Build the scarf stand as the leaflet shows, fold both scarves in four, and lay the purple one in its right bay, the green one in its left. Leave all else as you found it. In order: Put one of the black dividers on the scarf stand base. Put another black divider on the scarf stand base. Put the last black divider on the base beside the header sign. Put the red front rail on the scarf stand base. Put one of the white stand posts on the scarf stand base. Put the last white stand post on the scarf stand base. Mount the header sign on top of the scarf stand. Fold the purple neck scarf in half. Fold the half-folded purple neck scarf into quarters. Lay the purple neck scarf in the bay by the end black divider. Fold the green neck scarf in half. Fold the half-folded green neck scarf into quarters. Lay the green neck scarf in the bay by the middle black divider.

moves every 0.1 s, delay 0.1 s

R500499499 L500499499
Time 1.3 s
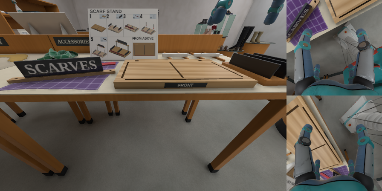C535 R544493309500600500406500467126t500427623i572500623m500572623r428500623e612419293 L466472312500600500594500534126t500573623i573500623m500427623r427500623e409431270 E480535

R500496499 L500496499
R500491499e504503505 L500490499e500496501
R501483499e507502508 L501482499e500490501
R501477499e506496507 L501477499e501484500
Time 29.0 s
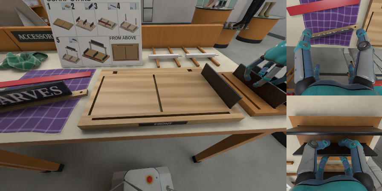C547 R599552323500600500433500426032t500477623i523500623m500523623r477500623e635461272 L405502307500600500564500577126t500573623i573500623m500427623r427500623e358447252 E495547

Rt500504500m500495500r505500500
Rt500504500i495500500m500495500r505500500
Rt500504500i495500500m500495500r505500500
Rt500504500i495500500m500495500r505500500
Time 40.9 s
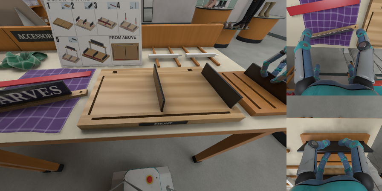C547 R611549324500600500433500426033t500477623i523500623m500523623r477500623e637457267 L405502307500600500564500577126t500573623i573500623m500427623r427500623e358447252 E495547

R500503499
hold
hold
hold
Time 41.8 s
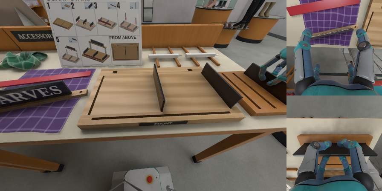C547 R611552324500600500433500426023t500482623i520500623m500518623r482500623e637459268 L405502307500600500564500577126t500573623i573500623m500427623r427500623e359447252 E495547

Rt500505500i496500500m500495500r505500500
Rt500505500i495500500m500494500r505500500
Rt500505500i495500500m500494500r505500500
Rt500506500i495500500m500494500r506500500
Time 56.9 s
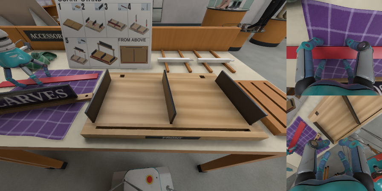C547 R481494304500600500508500400034t500476623i524500623m500524623r476500624e553445308 L380562338500600500559500581074t500544623i543500623m500456623r456500623e371481271 E495547

hold
hold
hold
L500499499t500498500i498500500m500502500r502500500
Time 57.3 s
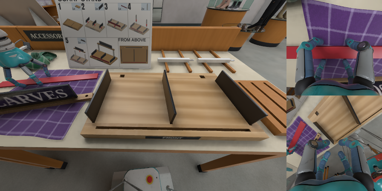C547 R481494304500600500508500400034t500476623i524500623m500524623r476500624e553445308 L380562338500600500559500581074t500544623i543500623m500456623r456500623e371481271 E495547

Lt500490500i490500500m500510500r510500500
Lt500488500i488500500m500512500r512500500
Lt500487500i488500500m500512500r512500500
Lt500497499i496500499m500504499r504500499
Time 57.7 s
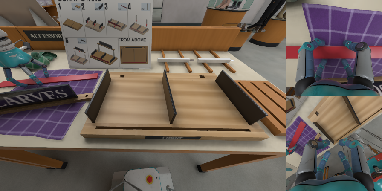C547 R481494304500600500508500400034t500476623i524500623m500524623r476500624e553445308 L380562338500600500559500581061t500536624i537500624m500462624r463500623e371481271 E495547

Lt500489497i484500496m500516496r516500496
Lt500481493i474500490m500526490r526500491
Lt500480492i472500489m500528489r528500489
Lt500486495i478500492m500522492r522500492
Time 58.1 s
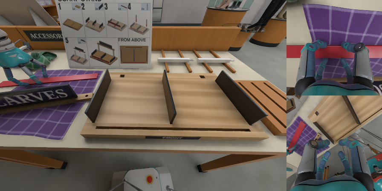C547 R481494304500600500508500400034t500476623i524500623m500524623r476500624e553445308 L380562338500600501559499581053t500532623i533500623m500466623r466500623e371481271 E495547

Lt500485494i477500491m500523491r523500491
Lt500484494i475500490m500525490r524500490
Lt500483494i474500490m500526490r526500490
Lt500482493i473500488m500527489r527500489
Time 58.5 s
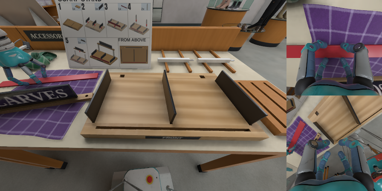C547 R481494304500600500508500400034t500476623i524500623m500524623r476500624e553445308 L380561338500600501559499581049t500530622i532500623m500467623r468500623e371481271 E495547

L500499499
hold
hold
hold
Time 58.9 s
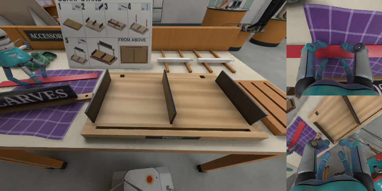C547 R481494304500600500508500400034t500476623i524500623m500524623r476500624e553445308 L380561338500600501559499581049t500530623i532500623m500467623r467500623e371481271 E495547

hold
Lt500485495i476500491m500524491r524500491
Lt500495498i489500496m500511496r511500496
Lt500508501i505500500m500496500r496500500
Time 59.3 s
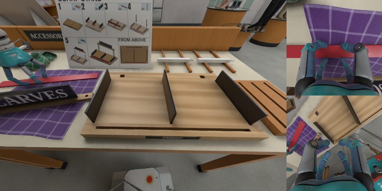C547 R481494304500600500508500400034t500476623i524500623m500524623r476500624e553445308 L380561338500600501559499581049t500530623i532500623m500467623r467500623e371481271 E495547

Lt500513500i511500500m500490500r490500500
Lt500514500i512500500m500489500r488500500
L500499500t500510500i511500500r491500500
Lt500503500i504500500m500496500r496500500
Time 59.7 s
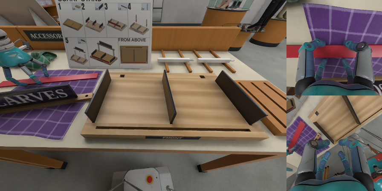C547 R481494304500600500508500400034t500476623i524500623m500524623r476500624e553445308 L380561338500600501559499581063t500539623i538500623m500462623r463500623e371481271 E495547

Lt500499500i501500500m500499500r499500500
Li499500500
hold
Li499500500
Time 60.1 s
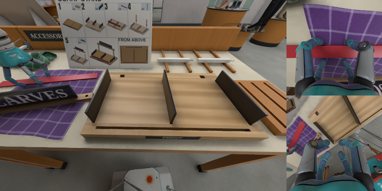C547 R481494304500600500508500400034t500476623i524500623m500524623r476500624e553445308 L380561338500600500559500581073t500543623i544500623m500457623r457500623e371481271 E495547

hold
hold
L492495497
L483492495
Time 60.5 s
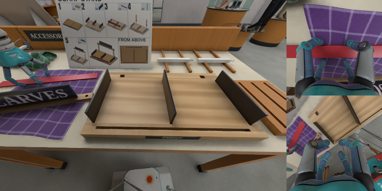C547 R481494304500600500508500400034t500476623i524500623m500524623r476500624e553445308 L380561338500600500559500581073t500543623i543500623m500457623r457500623e371481271 E495547

L470494494
L460498493
L457501492499499500500
L461501493
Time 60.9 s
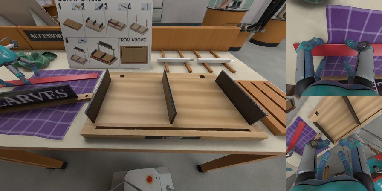C547 R481494304500600500508500400034t500476623i524500623m500524623r476500624e553445308 L368560336500600500559500581073t500543623i543500623m500457623r457500623e368480268 E495547

L478503495
L493505498
hold
hold
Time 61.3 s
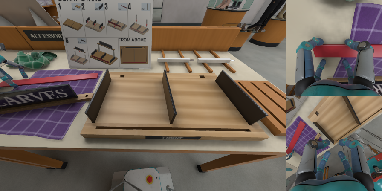C547 R481494304500600500508500400034t500476623i524500623m500524623r476500624e553445308 L358561334500600500558500581073t500543623i543500623m500457623r457500623e368482267 E495547

hold
L500499499
L500501499
L500503499
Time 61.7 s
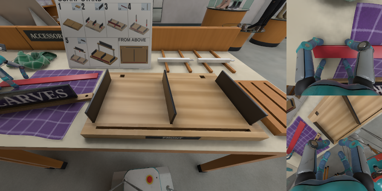C547 R481494304500600500508500400034t500476623i524500623m500524623r476500624e553445308 L358562334500600500558500581073t500543623i543500623m500457623r457500623e369482267 E495547

L500505499
L500499499r501500501
hold
hold
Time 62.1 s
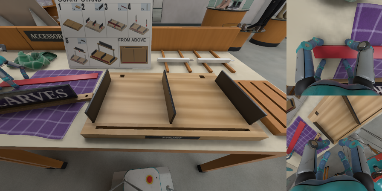C547 R481494304500600500508500400034t500476623i524500623m500524623r476500624e553445308 L358562334500600500558500582073t500543623i543500623m500457623r457500623e369482268 E495547

hold
hold
Lr501500500
hold
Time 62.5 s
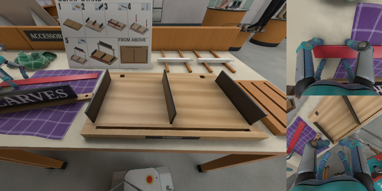C547 R481494304500600500508500400034t500476623i524500623m500524623r476500624e553445308 L358562334500600500558500582073t500543623i543500623m500457623r457500623e369482268 E495547

L500501499
L500502499
L500503499
hold
hold
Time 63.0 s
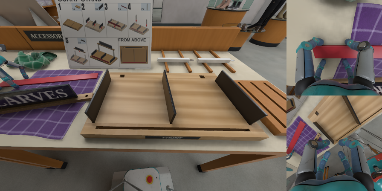C547 R481494304500600500508500400034t500476623i524500623m500524623r476500624e553445308 L358562334500600500558500582073t500543623i543500623m500457623r457500623e369482268 E495547

L501504499t500495500i495500500m500505500r506500500
Lr505500500
hold
L500503499t500496500m500505500r505500500
Lt500496500i495500500
Lt500496500m500505500r505500500
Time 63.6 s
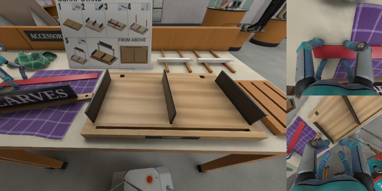C547 R481494304500600500508500400034t500476623i524500623m500524623r476500624e553445308 L358562334500600500558500582063t500538623i541500623m500461623r459500623e369482268 E495547

Lt500500501i500500501
Lt500501500m500499500
L501504499m500499500r505500500
hold
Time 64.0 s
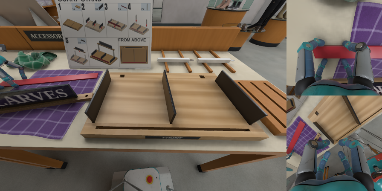C547 R481494304500600500508500400034t500476623i524500623m500524623r476500624e553445308 L358562334500600500558500582059t500536623i540500623m500463623r462500623e369482268 E495547

hold
Lt500499500i498500500m500502500r501500500
Lt500493499i490500499m500510499r509500499
Lt500487497i482500496m500518496r517500496
Lt500485496i478500495m500521494r521500495
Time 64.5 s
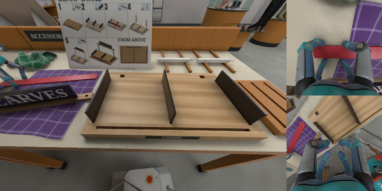C547 R481494304500600500508500400034t500476623i524500623m500524623r476500624e553445308 L358562334500600500558500582058t500536623i540500623m500464623r463500622e369482268 E495547

L500503499t500485496i480500495m500521494r521500495
hold
hold
Lt500487496i483500495m500518494r518500495
Lt500492498i490500498m500511497r511500497
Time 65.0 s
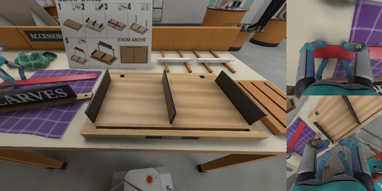C547 R481494304500600500508500400034t500476623i524500623m500524623r476500624e553445308 L358562334500600500558500582052t500533623i534500622m500467622r466500622e369482268 E495547

Lt500494499i493500499m500508499r508500499
hold
Lt500493498m500510498r510500498
Lt500491498i490500498m500511497r511500498
Lt500490498i489500498m500513497r513500498
L500499500t500489497i487500497m500514496r514500497
L500498499i486500496m500515496r516500496
L500497498t500491498i489500498m500512497r513500497
L501494498t500495499i491500498m500510498r510500498
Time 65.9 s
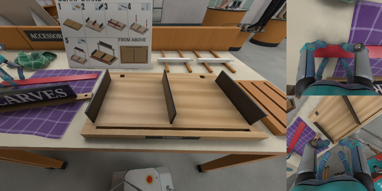C547 R481494304500600500508500400034t500476623i524500623m500524623r476500624e553445308 L358561334500600500558500581049t500530622i534500623m500468623r467500623e369482268 E495547

L500488499t500493498i489500497m500512497r512500497
L500481500i488500496m500513496r513500496
L500476499t500491497i486500496m500514495r514500495
L501478499t500490497i485500496m500516495r515500495
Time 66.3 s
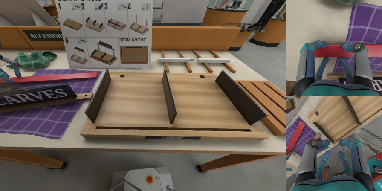C547 R481494304500600500508500400034t500476623i524500623m500524623r476500624e553445308 L358556334500600500558500581049t500531623i534500623m500468623r468500623e367479266 E495547

L500484500t500489496i483500495m500517494r517500494
L500492500t500488496i482500495m500518494r518500494
L500496499i481500494m500519493r519500493
hold
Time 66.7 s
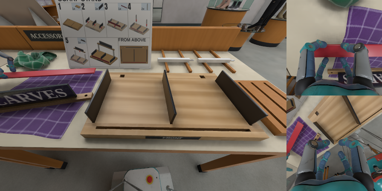C547 R481494304500600500508500400034t500476623i524500623m500524623r476500624e553445308 L358551334500600500558501582049t500530623i534500623m500469623r468500623e366476266 E495547

Li482500495m500518494r518500494
Li483500495
Lt500489496r517500494
Lm500517494
hold
hold
Lt500481492i473500489m500528488r527500488
Lt500479491i470500487m500530486r530500486
Li468500486m500532485r532500485
Lt500477490i467500485m500533484r533500484
Lt500477489i466500484m500534483r534500483
Lt500476489i465500483m500535482r535500482
Lt500475488i464500482m500536481r536500481
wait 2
L501490499
R499499499 L502478498
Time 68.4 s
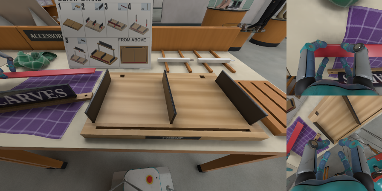C547 R481494304500600500508500400034t500476623i524500623m500524623r476500624e553445308 L358551334500600500558501582048t500530623i534500623m500469623r468500623e366476265 E495547

L504470497
R499499498 L506469497
R499499499 L511473499505504499500
R499499499 L518476501513510498500
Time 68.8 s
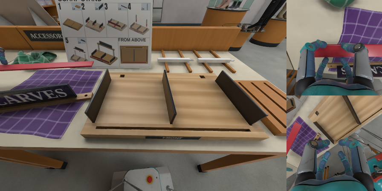C547 R480495304500600500508500400034t500476623i524500623m500524623r476500624e553445308 L359541333500600500558500581048t500530623i534500623m500469623r468500623e363470263 E495547

R499499499 L523479500518514497500
R499499498 L526480501519514497500
R499499499 L528482502519514498500
R499499499 L530484503519515497500
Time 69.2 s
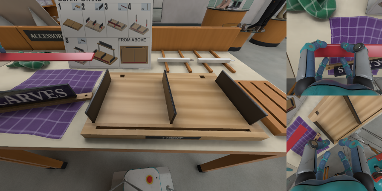C547 R480495304500600500508500400034t500476623i524500623m500524623r476500624e552445308 L369532335504597522571482568048t500530623i534500623m500469623r468500623e357464253 E495547

R499499499 L531487502520513495500
R498499499 L532489501521511493500
L534491501521510490500
R499499499 L534494501521510489500
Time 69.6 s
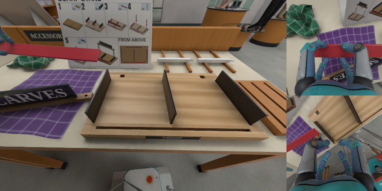C547 R479495304500600500508500400034t500476623i524500623m500524623r476500624e551445308 L382526337516586548581461544048t500530623i534500623m500469623r468500623e354462244 E495547

R499499499 L534495502521509489500
R499500499 L535496502522509489500
R498501499 L536496501522510489500
R497503499 L536497501521510489500
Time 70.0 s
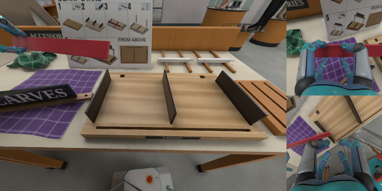C547 R479495304500600500508500400034t500476623i524500623m500524623r476500624e551445308 L398524338535563569577439516048t500530623i534500623m500469623r468500623e352466239 E495547

R497505499 L536496502521509489500
R496507499 L536496502522509489500e505528506
R495509499 L536497502522509489500e507527510
R495511500 L536496502521510489500e510527515
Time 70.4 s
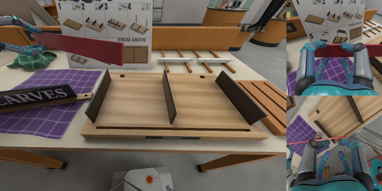C547 R477498304500600500508500400034t500476623i524500623m500524623r476500624e550447308 L413523340554533578567428484048t500530623i534500623m500469623r468500623e353477239 E495547

R494513500 L533497502519509490500e512527516
R494513499 L528497502517507491500e512523515
R495512499 L519497500511505494500e509516511
R496509499 L508497499504502497500e504507504
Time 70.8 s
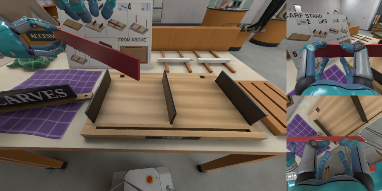C547 R475504304500600500507500400034t500476623i524500623m500524623r476500624e547450307 L428522341566502575553428455048t500530623i534500623m500469623r468500623e358488246 E495547

R497504499
hold
R500499499
hold
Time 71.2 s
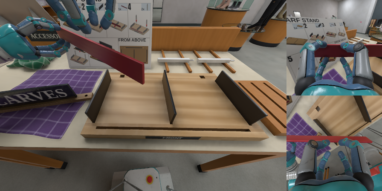C547 R473506304500600500507500400034t500476623i524500623m500524623r476500624e546451307 L430521341568497574550429451048t500530623i534500623m500469623r468500623e359490247 E495547

hold
R499508503502501499500
R499518507503501498500
R499521505502501498500
R500518502
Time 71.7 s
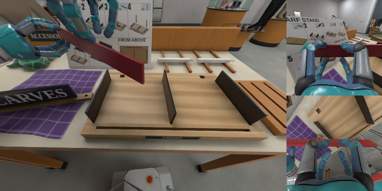C547 R473512306502600502506502400034t500476623i524500623m500524623r476500624e545453307 L430521341568498574550429451048t500530623i534500623m500469623r468500623e359490247 E495547

R500512500
R500507499
hold
hold
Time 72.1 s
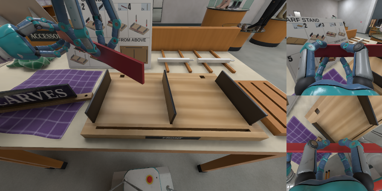C547 R473517307502600502506502400034t500476623i524500623m500524623r476500624e544456307 L430521341568498574550429451048t500530623i534500623m500469623r468500623e359490247 E495547

hold
Rt500505500i495500500m500494500r506500500
hold
Rt500505500i495500500m500494500r506500500
Rt500505500i494500500m500494500r506500500
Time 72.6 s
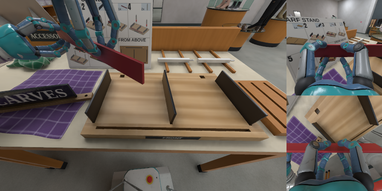C547 R473517307502600502506502400026t500481623i520500623m500520624r481500624e544456307 L430521341568498574550429451048t500530623i534500623m500469623r468500623e359490247 E495547

Rt500505500i494500500m500494500r506500500
Rt500505500i494500500m500494500r506500500
Rt500505500i494500499m500493499r503500499
Rt500505500i494500500m500499499r501500499
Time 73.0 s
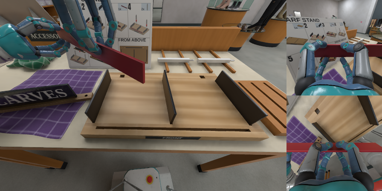C547 R473517307502600502506502400015t500486623i514500624m500514624r486500624e544456307 L430521341567498574551429452048t500530623i534500623m500469623r468500623e359490247 E495547

Rt500505500i494500500m500500499
Ri497500500
Rt500511493i483500489m500479489r520500489
Rt500522483i469500473m500464472r535500473 L500498499500501500500
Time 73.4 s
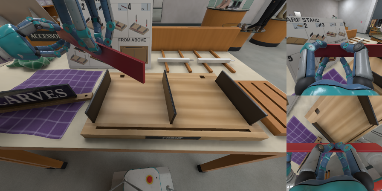C547 R473517307502600502506502400011t500491624i510500624m500514624r486500624e544456307 L430521341567498574550428452048t500530623i534500623m500469623r468500623e359490247 E495547

Rt500525479i466500467m500461466r538500467 L500499499
Rt500520485i472500475m500467474r531500475
Rt500519486i472500476
hold
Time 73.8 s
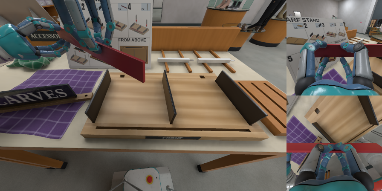C547 R473517307502600502506502400005t500493622i508500622m500511623r489500622e544456307 L430521341567497574550428452048t500530623i534500623m500469623r468500623e359490247 E495547

Ri472501476
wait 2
Lt500477490i466500484m500533483r533500483
Lt500490496i481500494m500518493r518500493
Lt500506500i501500500m500498500r498500499
Ri472501476m499468475r531501476 Lt500511500i508500500m500490500r490500500
Ri472501476m499468475r531501476 Lt500513501i509500500m500488500r489500500
R500499499i472501476m499468475r531501476 Lt500508501
Ri471502475m499468474r531502475 Li504500500m500496500r496500500
